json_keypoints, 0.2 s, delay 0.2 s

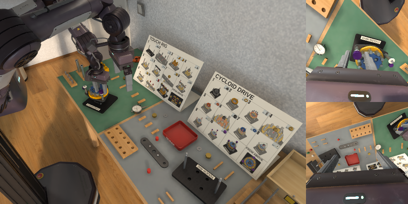R 485 -243 399, 0 0 -100, 0 100 0, 110. L 446 48 137, 0 0 -100, -69 72 0, 40. Base. Camera 300 -854 869, 33 65 -68, 89 -45 0
{"right": {"points": [485.1, -243.2, 519.3, 484.9, -308.1, 399.2, 484.9, -178.1, 399.4]}, "left": {"points": [446.4, 48.1, 256.8, 425.3, 70.2, 136.9, 467.0, 26.5, 136.7]}, "base": [0.0, 0.0, 0.000]}

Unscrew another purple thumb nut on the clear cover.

{"right": {"points": [485.1, -242.9, 519.3, 484.9, -307.9, 399.3, 484.9, -177.9, 399.4]}, "left": {"points": [446.1, 48.3, 257.1, 438.6, 55.9, 137.1, 452.8, 41.3, 137.1]}}
